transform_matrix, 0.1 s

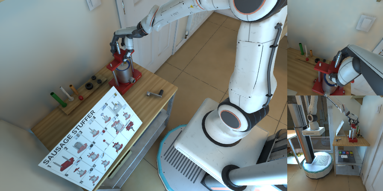R 679 -8 1008, 10 41 -91, 99 -1 10, 43, tips 21 34 176, 33 99 178, 8 99 178, -15 61 79, -31 60 72. Base. Camera 157 374 1614, 36 -37 -86, -77 -63 -5
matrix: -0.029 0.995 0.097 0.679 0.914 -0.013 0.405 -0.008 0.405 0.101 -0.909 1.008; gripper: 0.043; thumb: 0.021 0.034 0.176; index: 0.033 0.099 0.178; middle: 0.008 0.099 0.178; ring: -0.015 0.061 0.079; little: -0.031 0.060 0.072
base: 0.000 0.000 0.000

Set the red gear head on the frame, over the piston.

matrix: -0.030 0.995 0.098 0.678 0.914 -0.012 0.406 -0.008 0.405 0.102 -0.909 1.005; gripper: 0.029; thumb: 0.026 0.087 0.155; index: 0.030 0.071 0.170; middle: 0.008 0.073 0.168
